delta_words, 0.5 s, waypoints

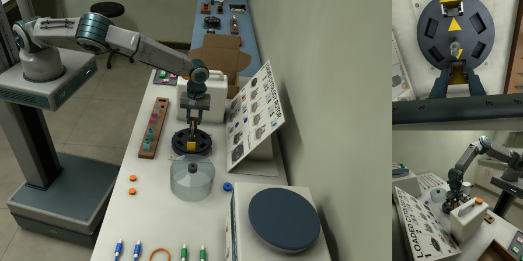R 35 762 953, -1 100 0, -100 -1 6, 32. Base. Camera 857, 4 65 76, 100 -6 0

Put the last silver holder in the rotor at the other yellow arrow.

R left 2 down 4 away 2 ccw 1 tipright 1 close 4 B500500500
